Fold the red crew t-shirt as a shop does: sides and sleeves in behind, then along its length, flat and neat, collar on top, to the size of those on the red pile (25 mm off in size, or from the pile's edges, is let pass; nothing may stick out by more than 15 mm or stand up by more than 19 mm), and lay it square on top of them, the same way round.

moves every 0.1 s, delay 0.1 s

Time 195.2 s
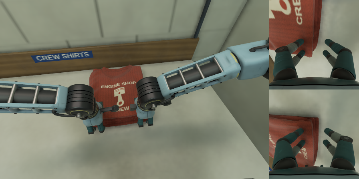C549 R512620323496596526515527405063t519460632i519539631m481538632r481462631e585536307 L467619316496596526515527405063t518540632i519461631m481462631r481538632e401540279 E491549

R504473498495500499500t500485499i500517499m500517499r500483499 L496474497495491498500t500514499i500483499r500517499
R505474499495501499500 L495474497495488497500
R506479500496501500500 L494479498496483497500
R507486501497502500500 L493485499498480496500
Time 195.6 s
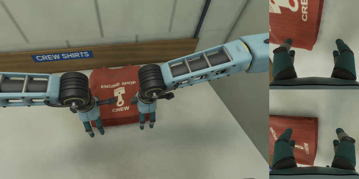C549 R514611323497598521515521403112t519435631i519566631m481565631r481435631e587532305 L466611316497598521525521405112t518565631i519434631m481434631r481565631e399536277 E491549

R509490502 L491489499499478497500
R511491502498502499500 L490490498499478497500
R513491503498501499500 L488490498499478497500
R515491503497502500500 L486490497499478496500
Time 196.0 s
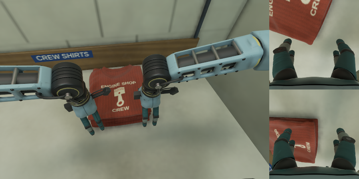C549 R516607323497598518513518403112t519434631i519566631m481566631r481434631e591531303 L463607315496598518548518414112t518566631i519434631m481434631r481566631e397535274 E491549

R517491504 L484489497499477496500
R518490504498502500500 L482489497499477497500
R520490505498501499500 L481489497498477497500
R521491505498501499500 L480489497498478497500
